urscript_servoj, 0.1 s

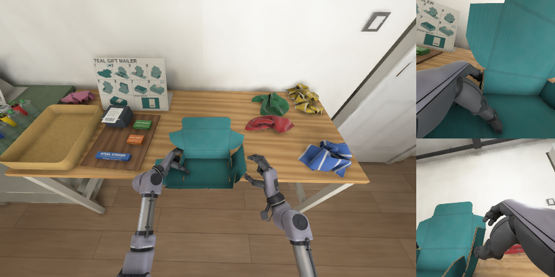R joints -5 12 112 102 -17 -51, 552 -164 943, 71 65 -27, 54 -26 80, 60, tips 14 9 124, 24 84 125, 5 84 125, -11 40 66, -27 38 59. L joints 18 -3 86 43 -48 10, 638 103 842, 23 -78 -58, -97 -15 -18, 96, tips 15 14 121, 25 -98 127, 5 -107 126, -11 -40 66, -27 -38 60. Torso joints 582. Base. Head 0 52. Camera 236 0 1529, 62 0 -79, 0 -100 0
servoj([-0.0897, 0.2012, 1.9504, 1.7785, -0.2972, -0.8982]) # right
rq_move(94) # right
set_thumb([0.014, 0.009, 0.124]) # right
set_index([0.024, 0.084, 0.125]) # right
set_middle([0.005, 0.084, 0.125]) # right
set_ring([-0.011, 0.040, 0.066]) # right
set_little([-0.027, 0.038, 0.059]) # right
servoj([0.3070, -0.0453, 1.4960, 0.7462, -0.8420, 0.1791]) # left
rq_move(0) # left
set_thumb([0.015, 0.014, 0.121]) # left
set_index([0.025, -0.098, 0.127]) # left
set_middle([0.005, -0.107, 0.126]) # left
set_ring([-0.011, -0.040, 0.066]) # left
set_little([-0.027, -0.038, 0.060]) # left
set_torso([0.582])
set_base([0.000, 0.000, 0.0000])
set_head([-0.0011, 0.9071])

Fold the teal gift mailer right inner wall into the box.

servoj([-0.1114, 0.0316, 1.9658, 1.3781, -0.3024, -0.5276]) # right
rq_move(100) # right
set_thumb([0.016, 0.012, 0.125]) # right
set_middle([0.005, 0.085, 0.125]) # right
set_ring([-0.011, 0.040, 0.067]) # right
set_little([-0.027, 0.038, 0.060]) # right
servoj([0.2939, -0.0417, 1.4893, 0.7710, -0.8308, 0.1288]) # left
set_thumb([0.000, 0.014, 0.119]) # left
set_index([0.025, -0.103, 0.125]) # left
set_ring([-0.011, -0.041, 0.066]) # left
set_base([0.000, 0.000, -0.0001])
